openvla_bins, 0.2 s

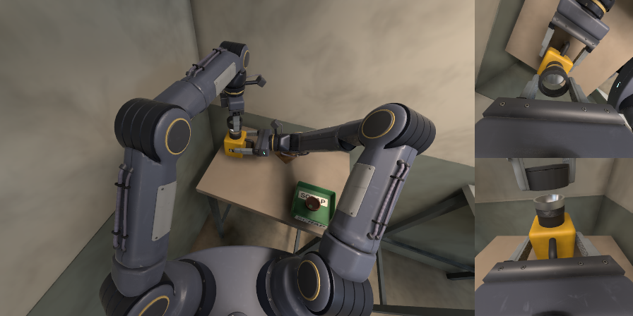R 13 -67 721, -95 -6 32, 25 -76 60, 86. L -10 -133 647, 0 62 79, 16 78 -61, 57. Base. Camera 1408, 0 -62 -79

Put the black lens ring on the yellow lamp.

127 128 128 128 128 128 152 128 128 128 128 128 128 106 128 128 128
